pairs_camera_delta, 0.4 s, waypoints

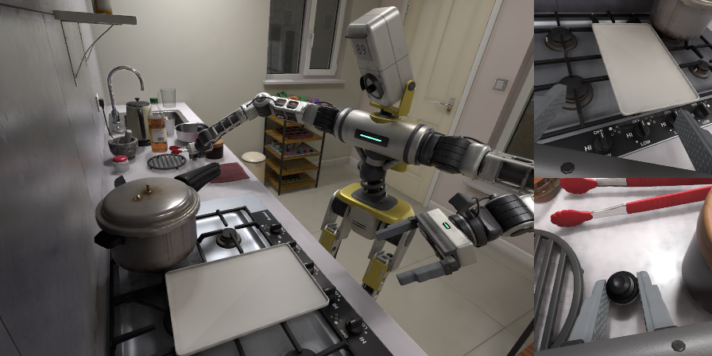R -362 -111 1416, -47 32 82, 81 -23 55, 29. L 243 148 549, -89 39 22, 2 -45 89, 110. Base. Camera 582, 6 -89 -45

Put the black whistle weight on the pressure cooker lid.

R: position x=+0 y=-5 z=-3 rotation rx=-0.1 ry=-0.3 rz=+0.4 grip=-4 | L: position x=+1 y=+0 z=-1 grip=+1 | base forward=+0 left=+0 turn_left=+0.0
